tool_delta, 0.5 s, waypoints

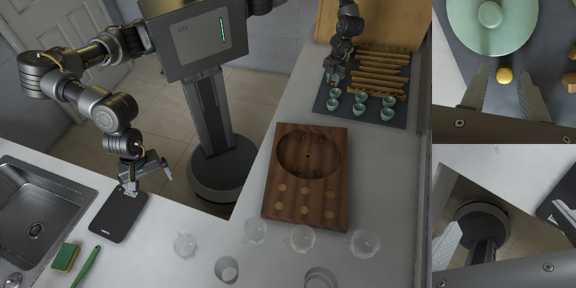R -313 713 435, 0 100 0, -94 0 -35, 110. L 415 976 1078, 0 100 0, 65 0 -76, 34. Base. Camera 1010, -12 78 61, 99 16 0

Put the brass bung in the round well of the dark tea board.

R500500500 L500500507500500500483 B500500500
